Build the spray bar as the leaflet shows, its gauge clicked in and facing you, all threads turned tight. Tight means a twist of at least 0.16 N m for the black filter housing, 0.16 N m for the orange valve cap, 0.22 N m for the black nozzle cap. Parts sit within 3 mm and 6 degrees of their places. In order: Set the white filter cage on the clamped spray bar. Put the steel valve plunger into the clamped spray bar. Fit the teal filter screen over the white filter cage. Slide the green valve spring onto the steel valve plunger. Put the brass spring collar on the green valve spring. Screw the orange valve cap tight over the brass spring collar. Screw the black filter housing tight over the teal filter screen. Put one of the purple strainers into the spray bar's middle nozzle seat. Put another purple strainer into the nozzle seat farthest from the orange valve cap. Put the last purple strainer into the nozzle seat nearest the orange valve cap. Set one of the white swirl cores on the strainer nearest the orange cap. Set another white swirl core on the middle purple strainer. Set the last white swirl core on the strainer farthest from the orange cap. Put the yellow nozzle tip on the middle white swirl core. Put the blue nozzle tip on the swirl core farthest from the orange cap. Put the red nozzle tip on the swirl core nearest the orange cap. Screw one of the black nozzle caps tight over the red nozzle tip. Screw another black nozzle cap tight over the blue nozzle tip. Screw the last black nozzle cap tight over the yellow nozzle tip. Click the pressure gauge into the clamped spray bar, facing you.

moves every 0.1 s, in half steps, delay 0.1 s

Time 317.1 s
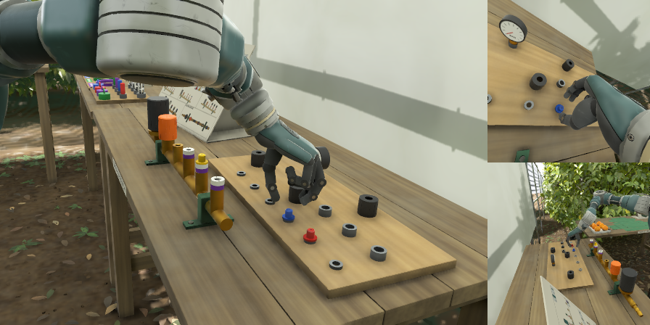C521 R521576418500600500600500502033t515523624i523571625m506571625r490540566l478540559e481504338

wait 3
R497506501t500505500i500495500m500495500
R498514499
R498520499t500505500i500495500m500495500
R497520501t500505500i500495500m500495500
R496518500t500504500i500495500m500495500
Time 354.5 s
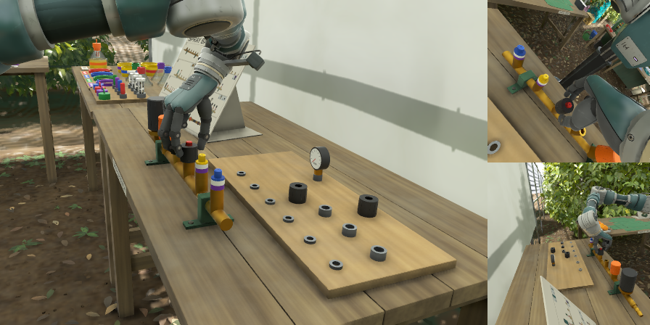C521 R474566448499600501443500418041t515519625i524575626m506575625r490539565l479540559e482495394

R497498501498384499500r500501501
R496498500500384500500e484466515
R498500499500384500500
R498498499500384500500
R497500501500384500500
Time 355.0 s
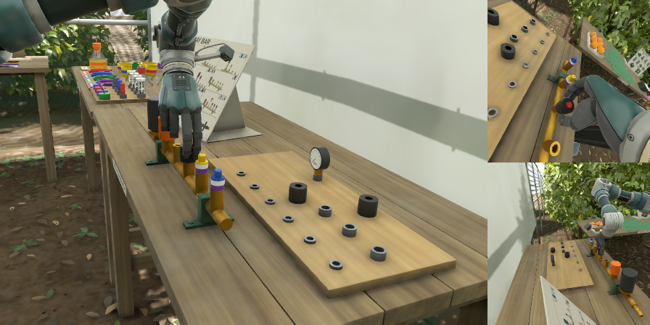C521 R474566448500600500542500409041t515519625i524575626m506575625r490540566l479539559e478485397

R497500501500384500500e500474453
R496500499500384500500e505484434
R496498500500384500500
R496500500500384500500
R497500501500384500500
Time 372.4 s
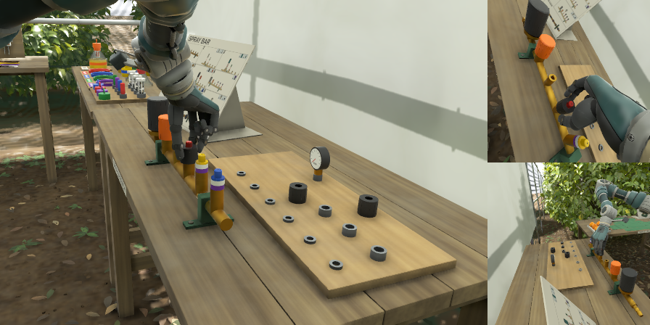C521 R474567447500600500539500592041t515519625i524575626m506575626r490540566l479539560e477486349

hold
R497500501500502500500t500506500i500495500m500495500
Re502510494
R497500501500502500500t500506500i500494500m500494500
R497500501500504500500t500506500i500494500m500494500e504518495
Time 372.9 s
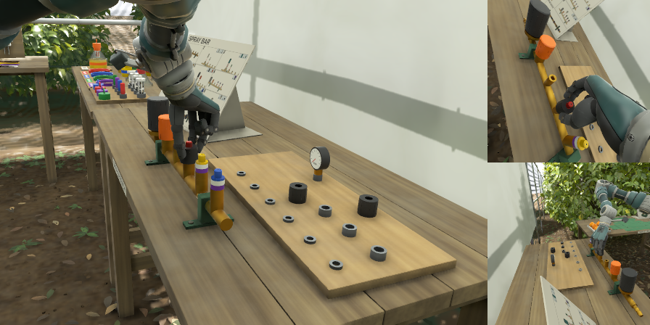C521 R474567447500600500540500592031t515524625i524570626m506570626r490540566l479539560e477487349

R497500501t500501500i500494500m500494500e504514495
R497500501500502500500t500500499i500497500m500499499
R497500501500502500500t501518495i499493498m500492497r500500499l500500499
R496500499500508500500t503534488i498486495m500486494r500500497l501500497
R498500499500526500500t505544480i497480492m499480491
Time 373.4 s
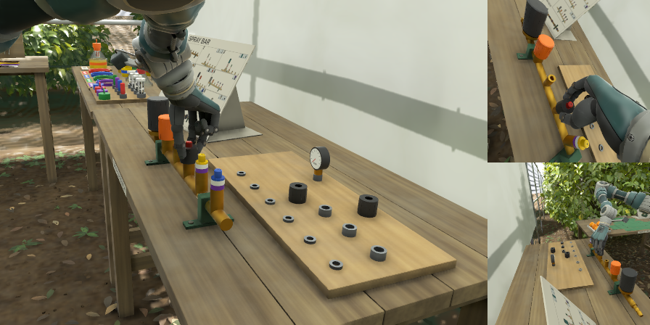C521 R474567447500600500543500590026t515526624i524566625m506567625r490540565l479539559e478489348

R497498501500548500500t505542481r500500497l501501497
R499498502499560497500m499480491r500500497l501500497
R499498502499564497500l501500498
R499498502498564499500r500500497l500500498e512488560
R499498502500564500500
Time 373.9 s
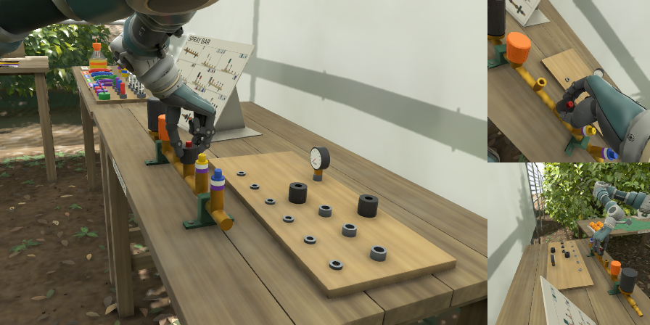C521 R474567448500600500581500559024t514527624i525565625m506567625r490540560l479539554e481489359

R500498500501564498500t507541481r500501497l500500498
R500498500499564497500
R500498500498564499500t508541481l500501498e502488569
R500498500498564499500
R500496500498564499500t510541481r500501499l500501499
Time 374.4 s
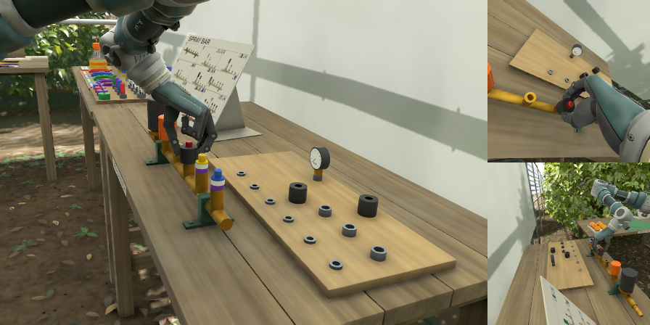C521 R473567448500600501600500507024t512527624i525565625m506567625r490541557l478540552e482487377

R501496498498562499500e494488557
R501496498500548500500
R501496498500532500500t512542480m499479490r499501499l500501499
R499496497500524500500
R499496497498524499500
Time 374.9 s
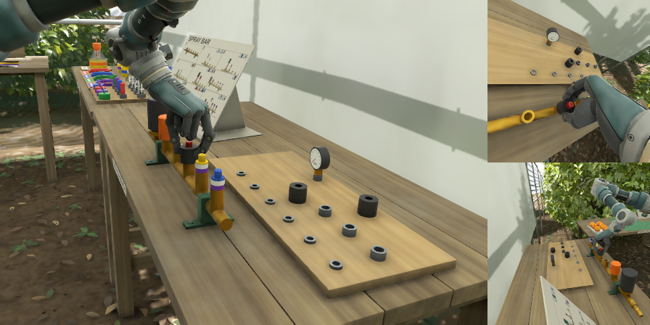C521 R474567448500600501595500468023t510527624i526564625m507567625r490542556l478542551e481486386

R498500499500496500500t515542480i495481493r500501500
hold
R498498499
hold
hold
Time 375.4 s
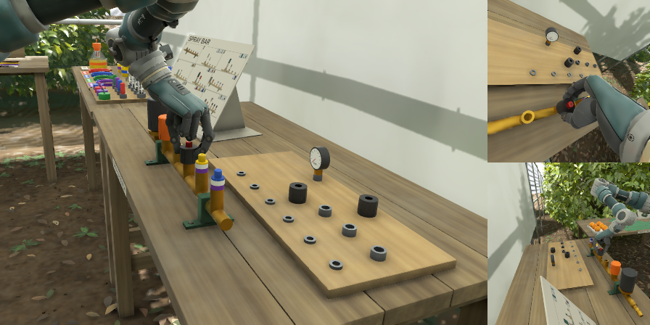C521 R474567448500600501596500472024t512527624i524565625m507567625r490543556l478542551e481486386

R498498499500510500500t515542479
R498498499500516500500
hold
hold
R498498499500504500500t512533487i497484494m499484493
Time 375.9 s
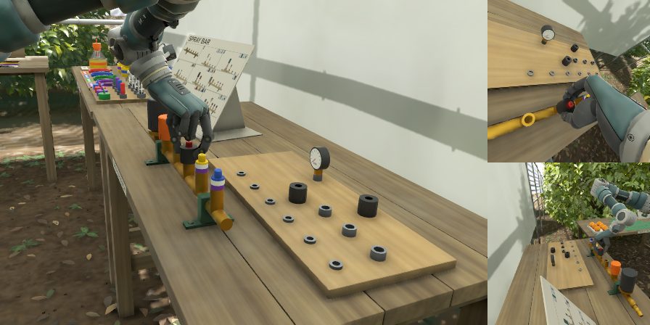C521 R474567448500600501594501467024t512527624i524565625m507567625r490543556l478542551e481486387

R498496499t505512497i499495498m499494498
Rt500499500i500501500m500501500
Rt500499500m500501500
Rt501499500i499502500m500502500
R497494501t501499500i500502500m500502500
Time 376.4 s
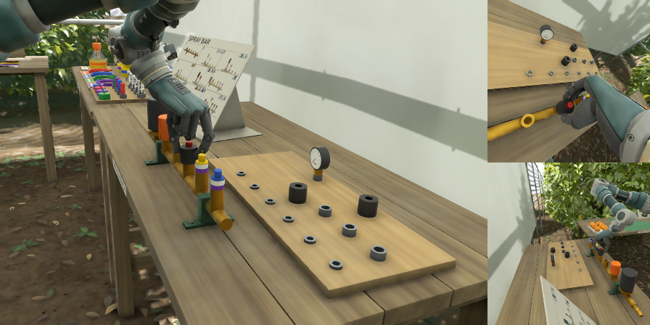C521 R474567448500600501594501465029t511524624i525567625m507569626r490543556l478542551e481486387

R497478503500498500500t501495500i500505500m500505500r500499501l500499501
R502458501500494500500t503490500i500511500m500510500r500498504l501497503
R523444496498484499500t503489500i499512500m500511500l500499504
R553444490498476499500t502494500i499507500m500506500r500499507l501499503
R582464486500472500500l501500505
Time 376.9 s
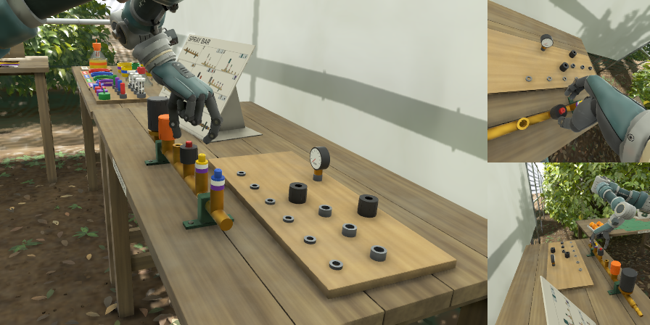C521 R479556447500600500597500475053t514513625i524580625m507581626r490541561l478540554e480482379

R601488482499472502500r500500504
R608508480500472500500r500500502l500500503
R607520482500472500500l500500502
R605532481500472500500r500500501e504532450
R602542483501472498500e504534461
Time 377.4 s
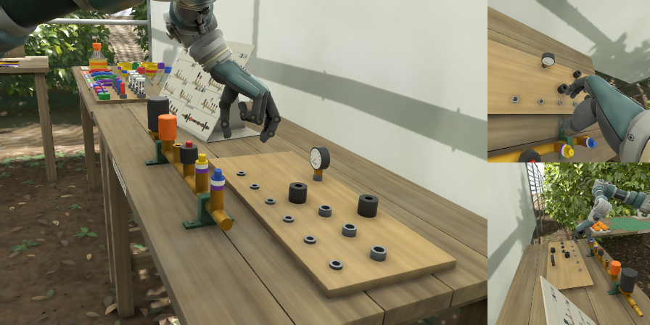C521 R507558443499600500600501500053t514513624i524580625m507581626r490540566l479539559e481488362

R598554483501472498500
R587562483501472498500
R564562488501472498500
R536556494501474498500
R513540499501482498500
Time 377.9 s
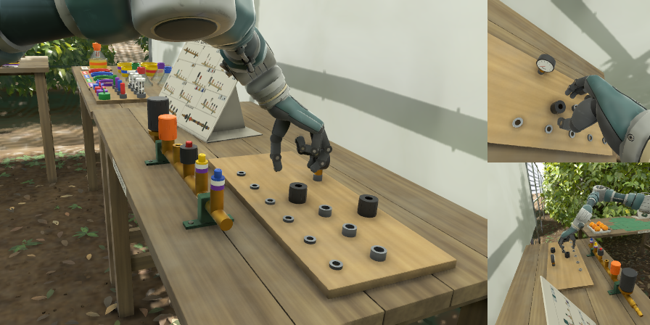C521 R528574439500600499597500526053t514513625i524580625m507581626r490540566l479539559e482497356

R501524503501490498500
R495512502
hold
hold
hold
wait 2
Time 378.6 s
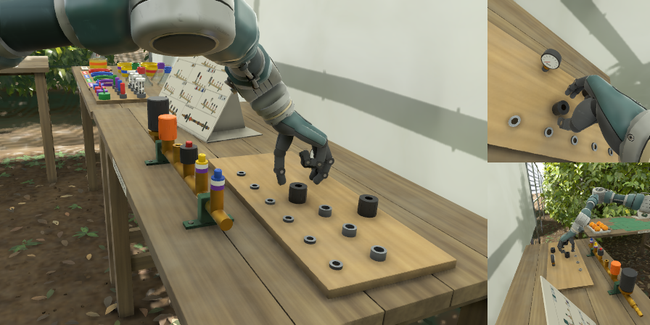C521 R528576439500600500596500528053t514513625i524580625m507581626r490540566l479539559e483499356

hold
R497504501t501505500i500495500m500494500
R498512499
R498518499t500505500i500495500m500494500
R498520499t500504500i500495500m500494500
R497516501500500500500t500504500i500495500m500494500
R497514501t500504500i500495500m500494500
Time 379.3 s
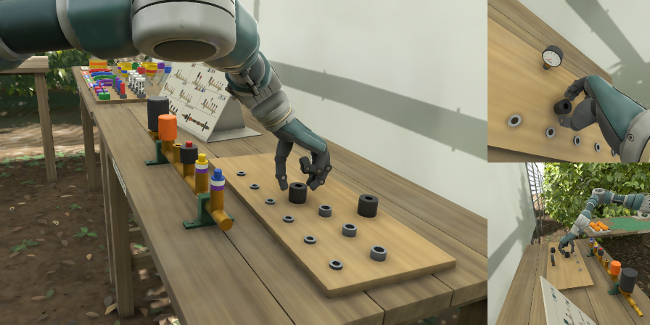C521 R528580439500600500596500528038t515519625i524573625m507572626r490540566l479539559e483501356

R497508501t500504500i500495500m500494500
R497506501t500505500i500495500m500494500
Rt500501500i500495500m500499500
Ri500495500
Rt500506499i500499500m499496499
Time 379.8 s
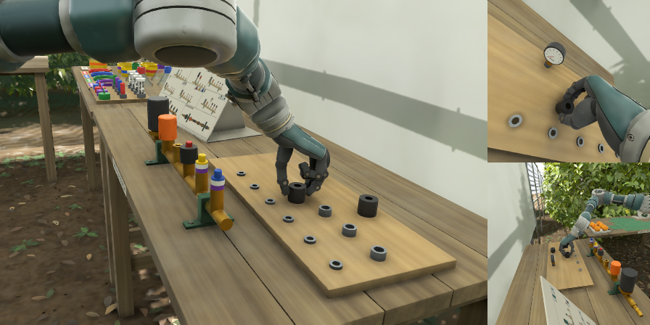C521 R528582439500600500596500528030t515521625i524566626m507566626r490540566l479539559e483502357

Rt501512498i499497499m499494498r500500498l500500498
Rt501513498r500500497l501500497
R498498499t501511498r500500497
R496486499500496500500i500495499r500500497l501501497
R494472498500492500500m500494498r500500497
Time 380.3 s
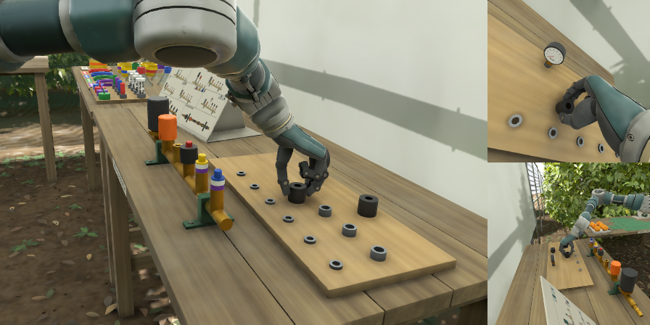C521 R528582439500600500596500529027t515523625i523566626m506565626r490540563l479539557e483502356

R485450494500486500500t500511498r500500497l500500498
R473434486500482500500i499495498r500500497l500500498e481468459
R455424471502480501500l500500498
R441424459502480501500t500512497r500501497l500501498
R427430449500480500500l500501498
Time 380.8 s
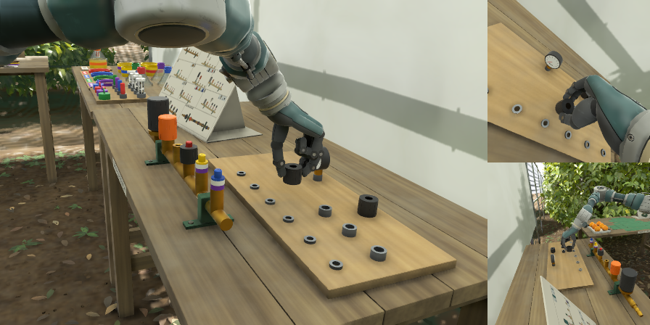C521 R521567435500600500591500542027t515523625i524566625m506565626r490540559l479540553e478495343

R420440445499480502500t501514497i499494499m500493498
R417450443499480502500m500493497r500501499l500501499
R415456443499480502500
R417468443499480502500i499493498r499501499e441528416
R422480445499478502500e442536427
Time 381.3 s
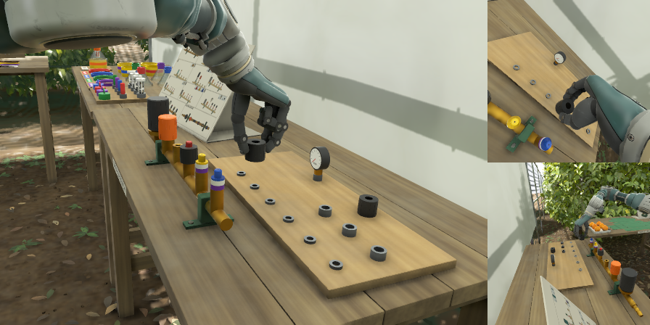C521 R502553419500600500582500557027t515524624i524566626m506565625r490542556l478542551e465499321

R437496457499478502500e450538441
R455508471500480500500
R475516486500488500500
R491514497
R497508501
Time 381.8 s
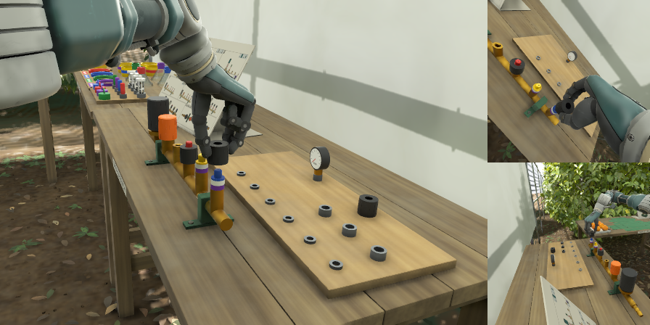C521 R490554410500600500573500569027t515523625i524566625m506565625r490542556l478542551e457505312

hold
hold
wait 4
R497502501
R497504503
R497508503
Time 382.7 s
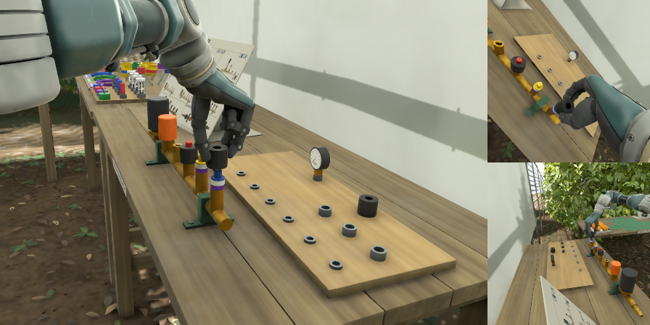C521 R491555410500600500573500569027t515523625i524566625m506565625r490542556l478542551e457506312

R497510503
R497510501
R497510501
R497510501
R497510501
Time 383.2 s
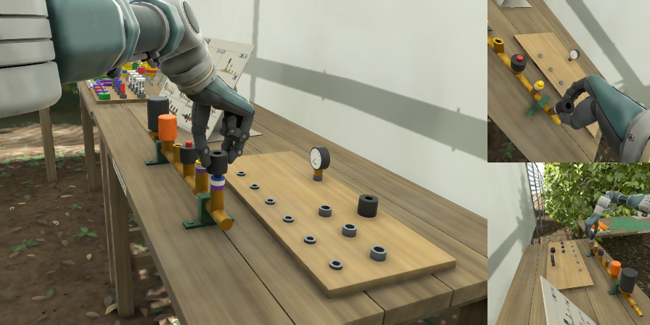C521 R491558411500600500573500569027t515523625i524566625m506565625r490542556l478542551e457506312

R497510501t500514497r500501500
R497510501
R497510501
R497510501
R497510501
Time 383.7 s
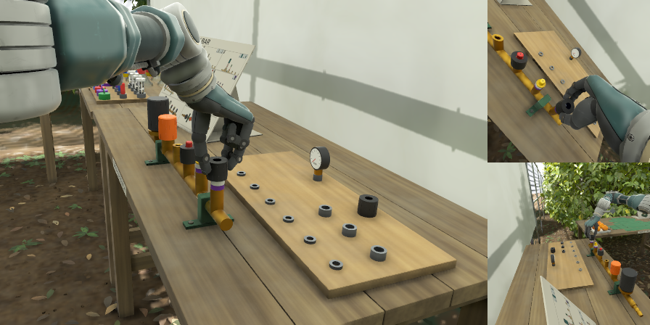C521 R491561411500600500573500569027t515523625i524566625m506565625r490543556l478542551e458507312

R497510501
R497510501
R497510501
R497510501
R497510501
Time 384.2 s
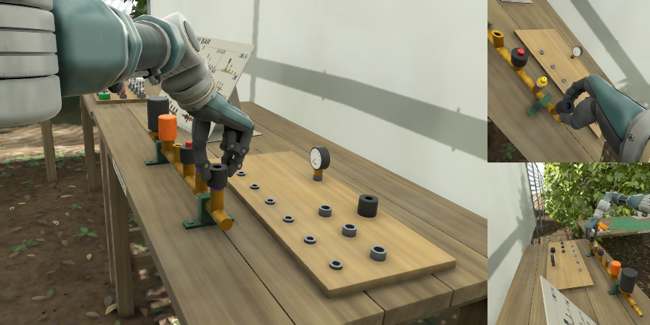C521 R491564411500600500573500569027t515523625i524566625m506565625r490543556l478542551e458507312

R497510501
R497510501
R497508501
hold
R497498501
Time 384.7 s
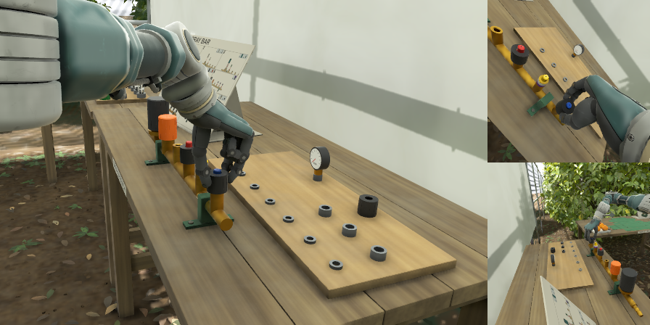C521 R491566411500600500573500569027t515523624i524565625m506565625r490543556l478542551e458507312

hold
hold
hold
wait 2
R497500501498538499500e517500513
R498500499498576499500
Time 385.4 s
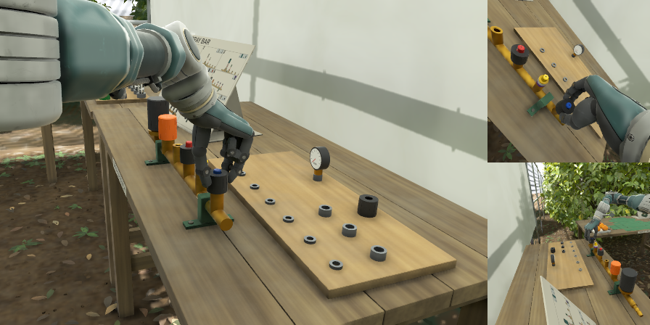C521 R491566411500600500578500562027t515524624i524566625m506565625r490543556l478542551e459507314

R498500499498602499500
R498500499498612499500
R498500499499616497500
R499498497499618497500
R499498497498618499500e551476609
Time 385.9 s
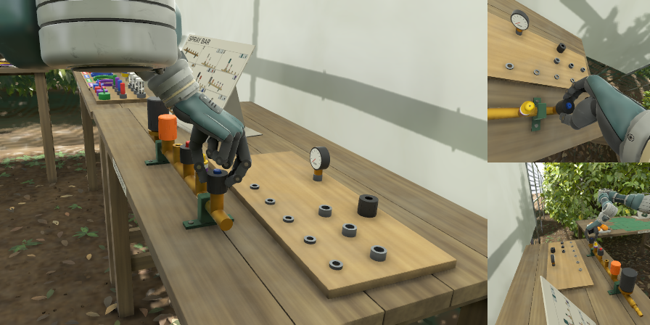C521 R491566411500600501596500471027t514523625i524565625m506565625r490543556l478542551e476500337

R499498497498618499500e536458605
R497498497498618499500e521446593
R497498497498620499500e512458577
R497498497498620499500t503514497m500494499e507470562
R496498499498620499500
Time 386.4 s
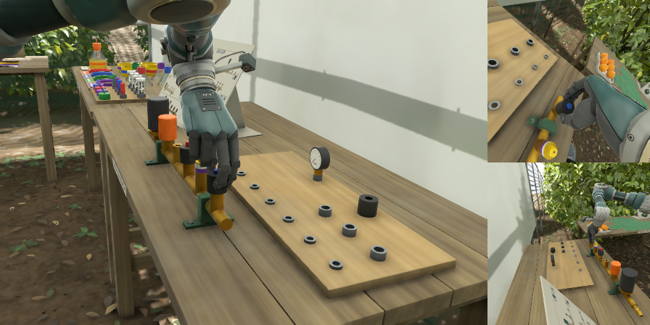C521 R490566410500600500523500403027t513523625i524565625m506565625r490543556l478542551e481491359

R496498499500620500500e504504517
R496498499500618500500
R498498499500618500500
R497498501502620501500
R497498501503620499500t504515496m500493497
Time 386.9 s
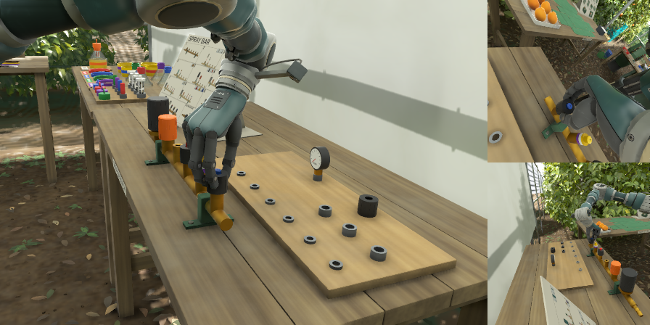C521 R490566410500600499427499432027t513523624i524565625m506565626r490543556l478542551e482494358

R497500501501620498500
R497500501501620498500
R497498501503620499500
R497498501503620499500
R497500501503620499500
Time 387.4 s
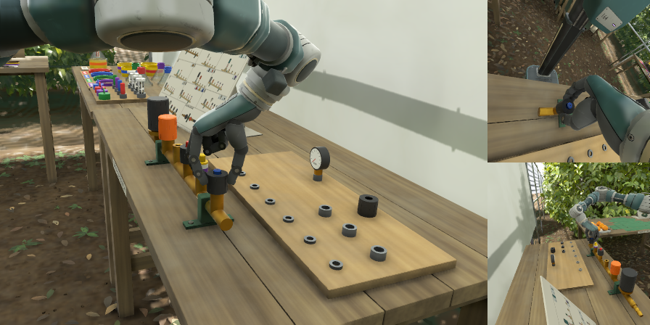C521 R490566411500600499404500529027t514523624i524565625m507565626r490543556l478542551e477498339

R499500502501620498500
R499500502501620498500t505515497
R499500502501614498500e437534412
R499500502503608499500
R497500501503590499500
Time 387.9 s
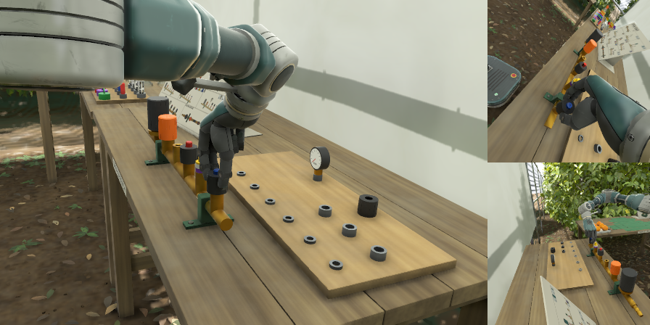C521 R490566411500600499474501596027t515523624i524565625m507566626r490543556l478542551e463505318

R497498503503554499500
hold
hold
hold
R496500500t502510498i499496499m500495498
